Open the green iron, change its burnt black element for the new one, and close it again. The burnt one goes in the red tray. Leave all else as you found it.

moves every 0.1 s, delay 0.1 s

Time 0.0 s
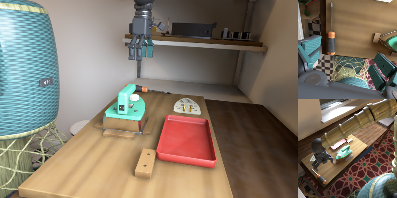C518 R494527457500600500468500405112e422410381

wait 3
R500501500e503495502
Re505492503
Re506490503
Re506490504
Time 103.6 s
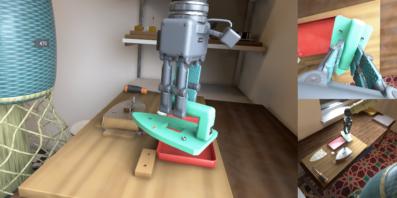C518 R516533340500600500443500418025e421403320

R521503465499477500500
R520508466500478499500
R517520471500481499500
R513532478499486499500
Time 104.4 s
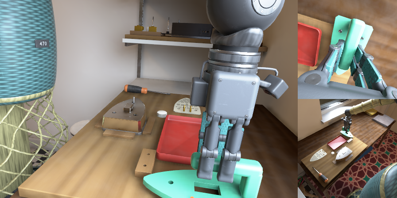C518 R528550320500600500484499401025e427426306

R500502501
hold
hold
R500501501499500500523
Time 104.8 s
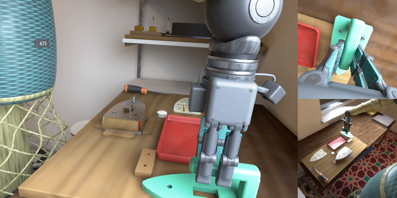C518 R528551320500600500484500401025e428427306

hold
hold
hold
R500493501
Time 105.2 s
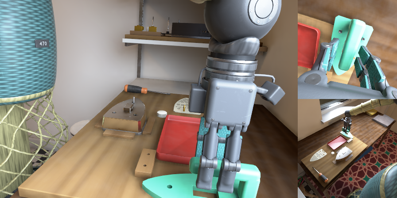C518 R528551320500600499484499401048e429427306

R500482501
R499470503500501500500e488487500
R497460506500503500500e485482501
R491466514500509500500
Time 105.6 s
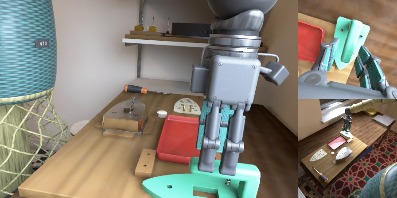C518 R528544320500600499484499401048e426423306

R484481528500518500500
R479495538500523501488
R479500542501525500500
R478502540501525500500e501476525
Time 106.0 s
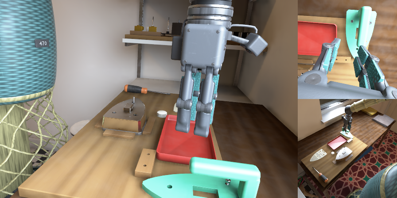C518 R520535333500600499457499410037e422412313

R477503540500525501500e502476527
R478503541500525501500
R478503541500525500500
R478502540500525500500
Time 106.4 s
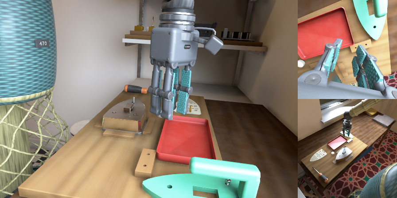C518 R511536351500600499426500433036e423400325

R477502540501525500500
R478502540501525500500e503479539
R477503540500525500500e504481542
R477503540500524500500e504481546
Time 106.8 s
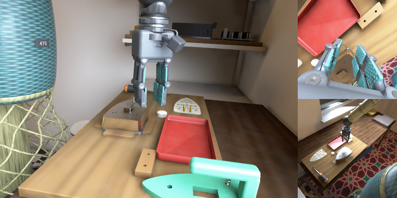C518 R501537368501600499406501466036e425389344

R478503540500524500500e503483549
R479503538501524500500e503486547
R481505535501522501500e503490543
R484507528500517501500e505495534
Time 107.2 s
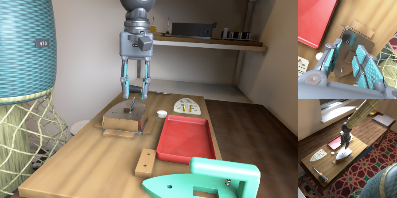C518 R492539385501600499400501502036e427382366

R490510518500511500500e506500522
R495509509501506500500e506502511
Re504502503
hold
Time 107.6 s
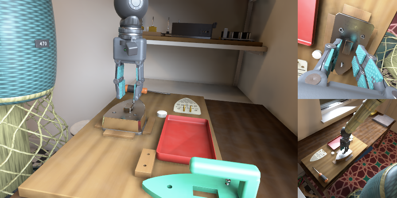C518 R488543392501600499401501517036e430381378

hold
hold
R499508500
R499516501
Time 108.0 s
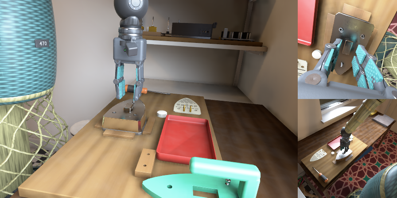C518 R488543392501600499401501516036e430381378

R499519501
R500518500
R500512500
R500506500
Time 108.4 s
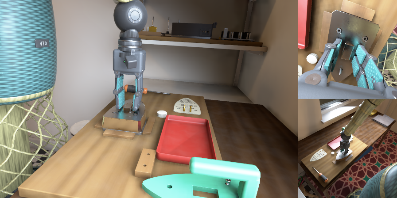C518 R488551392500600499401500516036e436385380

hold
hold
R500501500500500500490
R500501500500500500490
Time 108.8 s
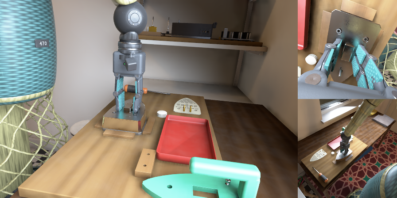C518 R488552392500600499401501516036e437385380

R500501500499500500490
R500501500499500500490
R500501500500500500490
R500501500500500500490
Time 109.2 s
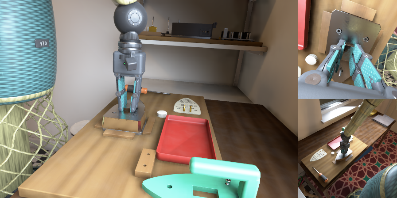C518 R488552392500600499401501516022e437385380

R500500500500500500490
R500495500500500500490e496498496
R500489500e490494495
R499478500e482488493
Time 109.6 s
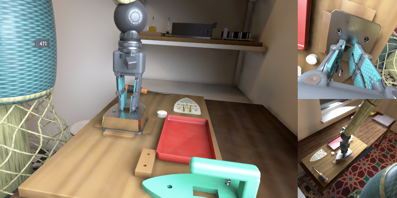C518 R488550392500600499401501516022e436385380

R499471501e477484492
R500472501e478486493
R500479500e483490494
R500489500
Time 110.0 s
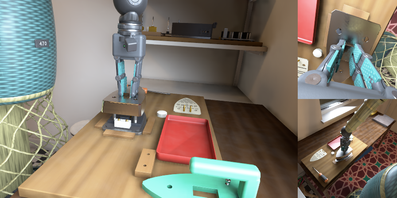C518 R487539392501600499401501516021e428379377

hold
hold
R499493493
R498487483
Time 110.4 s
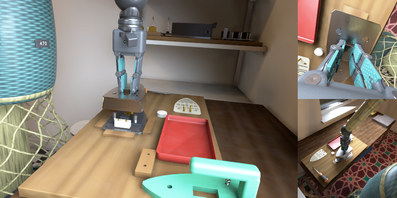C518 R487537392500600499401500516021e425378376

R495490469
R493497457e486500468
R493501450
R492502447500500500500
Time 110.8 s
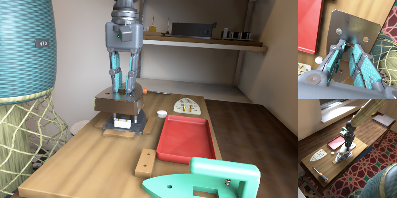C518 R485534377500600499401501516021e419377366

R492502447e486505465
R492503447e485506465
R492505446e486507466
R492508448500500499500
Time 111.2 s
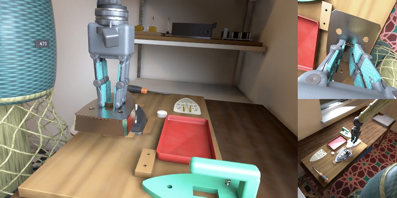C518 R481536354500600500401500516021e413379350

R494520457
R496533468
R498536482
R500530494e524515498
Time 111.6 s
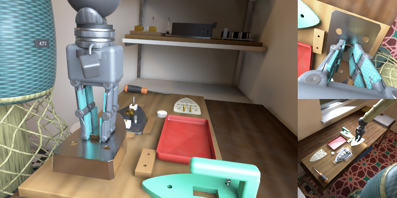C518 R478546337501600501401501516021e413386337

R500519499e518510501
R500510500e509505501
Re503502500
hold
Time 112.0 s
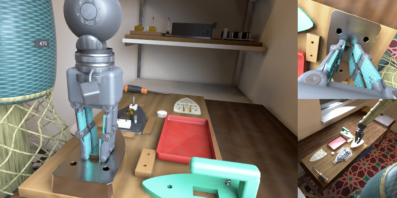C518 R478553336501600499401501516022e420390337

hold
hold
R500502500500500500514
hold
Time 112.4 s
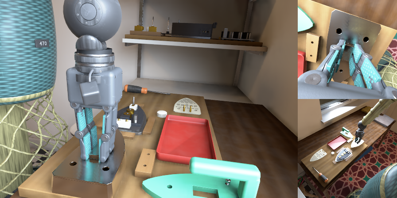C518 R478553336501600499401501516021e420390337

hold
hold
R499496502
R499485503
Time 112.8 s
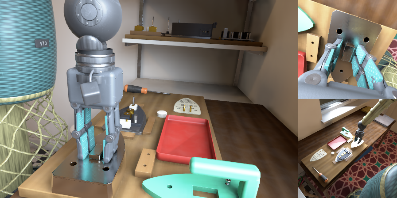C518 R478553336501600499401501516035e421390337

R502480514
R505484532e499489519
R508491547e509491528
R508496553
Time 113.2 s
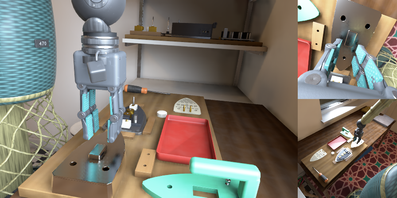C518 R480547345501600499401501516036e418386342

R508499554
R508500554
R508500555e516497535
R508499554e514498534
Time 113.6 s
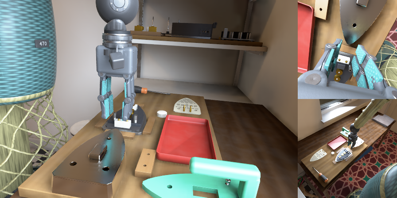C518 R484546369501600499401501516036e426383359

R508499554e513499535
R509499555500500500500e512501536
R509500552
R508501547
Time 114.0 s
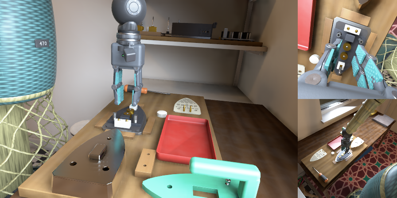C518 R488546392501600498401501516036e432382376

R506503538
R504505526
R503505515
hold
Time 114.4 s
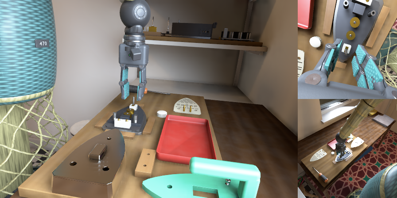C518 R490548407501600498401501516036e436383389

hold
hold
hold
R500508500
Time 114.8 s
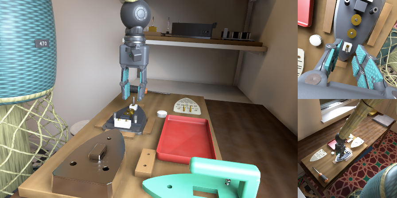C518 R490548407501600499401501516036e436384390

R500516500
R501519500
R501518500
R500512499e510508499
